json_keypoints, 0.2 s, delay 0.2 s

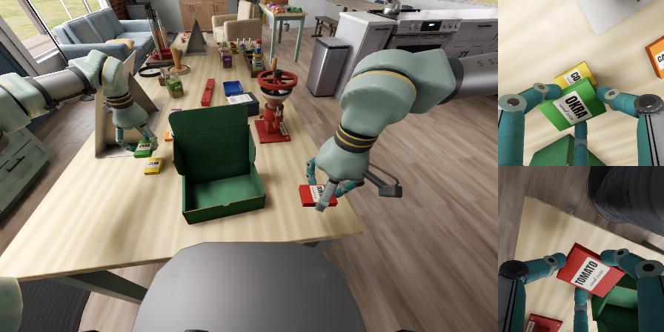R 344 -173 950, 0 0 -100, 0 100 0, 51, tips 0 -29 146, 31 18 146, -31 18 146. L 591 360 886, 0 0 -100, 99 11 0, 52, tips 0 31 146, 31 -18 146, -31 -18 146. Base. Head 0 47. Camera 106 0 1297, 68 0 -73, 0 -100 0
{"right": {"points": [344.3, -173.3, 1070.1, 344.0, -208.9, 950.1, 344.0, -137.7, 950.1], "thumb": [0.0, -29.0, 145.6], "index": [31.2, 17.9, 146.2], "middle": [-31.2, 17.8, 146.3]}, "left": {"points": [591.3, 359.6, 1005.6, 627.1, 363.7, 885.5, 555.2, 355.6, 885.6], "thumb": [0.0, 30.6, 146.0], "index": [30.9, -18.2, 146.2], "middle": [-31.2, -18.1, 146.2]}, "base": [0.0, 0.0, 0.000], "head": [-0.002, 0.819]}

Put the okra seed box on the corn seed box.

{"right": {"points": [344.5, -173.4, 1070.1, 344.2, -201.6, 950.1, 344.2, -145.3, 950.1], "thumb": [0.0, -22.6, 143.8], "index": [19.3, 13.5, 143.2], "middle": [-19.7, 12.8, 143.4]}, "left": {"points": [590.3, 361.3, 976.7, 618.6, 364.6, 856.6, 561.5, 358.2, 856.7], "thumb": [0.0, 26.5, 145.0], "index": [17.9, -14.8, 143.1], "middle": [-18.3, -14.1, 142.4]}, "base": [0.0, -0.1, 0.000]}
